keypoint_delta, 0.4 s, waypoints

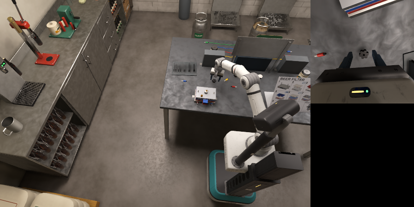R 468 1422 1129, 0 100 0, -94 0 35, 60. Base. Camera 1493, -5 85 53, 100 6 0

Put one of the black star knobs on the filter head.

R506525524482501472514501524 B500500500
